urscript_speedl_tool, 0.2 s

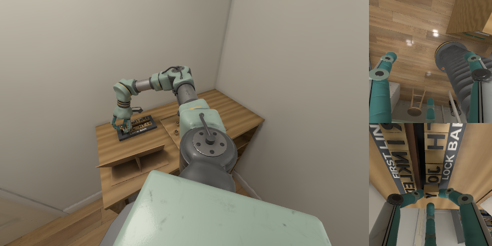R -354 506 496, -30 94 -16, 4 -15 -99, 29, tips 0 -23 147, 21 14 147, -17 10 146. L -426 323 -130, 0 100 0, 27 0 96, 142, tips 0 82 147, 71 -41 147, -71 -41 147. Base. Head -74 43. Camera 1412, 0 68 73, 100 0 0

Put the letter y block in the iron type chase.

speedl(in_tool([0.019, -0.003, 0.044, 0.12, -0.03, -0.05]), a=5) # right
rq_move(229) # right
set_thumb([0.000, 0.000, 0.000]) # right
set_index([0.000, 0.000, 0.000]) # right
set_middle([0.000, 0.000, 0.000]) # right
speedl(in_tool([0.000, 0.000, 0.000, 0.00, 0.00, 0.00]), a=5) # left
rq_move(0) # left
set_thumb([0.000, 0.000, 0.000]) # left
set_index([0.000, 0.000, 0.000]) # left
set_middle([0.000, 0.000, 0.000]) # left
set_base([0.000, 0.000, 0.00])
set_head([0.00, 0.00])
